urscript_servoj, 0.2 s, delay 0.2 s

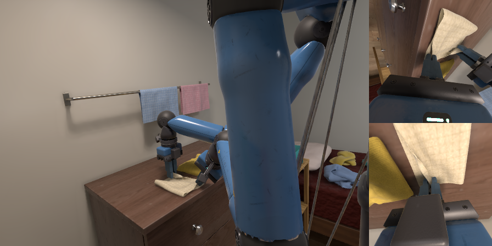R joints -31 26 83 -1 -108 -150, 521 44 211, 3 0 -100, 0 100 0, 10. L joints -46 -19 127 -24 -74 -39, 382 26 212, 64 -11 -76, 76 14 63, 2. Torso joints 770. Base. Camera -98 546 558, 70 -69 -18, -71 -70 -10
servoj([-0.5392, 0.4564, 1.4506, -0.0187, -1.8786, -2.6096]) # right
rq_move(229) # right
servoj([-0.8057, -0.3394, 2.2219, -0.4136, -1.2972, -0.6749]) # left
rq_move(250) # left
set_torso([0.770])
set_base([0.000, 0.000, 0.0000])

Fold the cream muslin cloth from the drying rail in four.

servoj([-0.5269, 0.4447, 1.4700, -0.0182, -1.8865, -2.6217]) # right
rq_move(179) # right
servoj([-0.8029, -0.3381, 2.2225, -0.4120, -1.2980, -0.6785]) # left
rq_move(255) # left
set_base([0.000, 0.000, 0.0002])
